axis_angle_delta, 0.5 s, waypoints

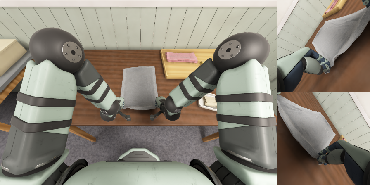R 425 -118 44, 13 1 -99, 98 14 13, 0, tips 13 35 106, 19 46 107, 1 42 105, -10 38 102. L 421 104 46, 13 -1 -99, -98 13 -13, 0, tips 13 -32 105, 19 -42 106, 4 -42 105, -10 -38 102. Base. Head 0 55. Camera 126 -1 623, 57 0 -82, 0 -100 0

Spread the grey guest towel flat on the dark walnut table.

right position: -2.6 0.0 -1.8; rotation: 0.00 1.00 0.01 4.5; thumb: 0.4 3.8 -2.2; index: -0.4 -2.5 -1.2; middle: 0.2 -0.9 -0.6; ring: 0.0 0.0 0.0
left position: -2.7 0.0 -1.9; rotation: 0.00 1.00 -0.01 4.5; thumb: 0.5 -3.5 -2.0; index: -0.4 2.2 -1.2; middle: 0.0 1.0 -0.6; ring: 0.0 -0.1 0.0
base: 0.0 0.0 0.0
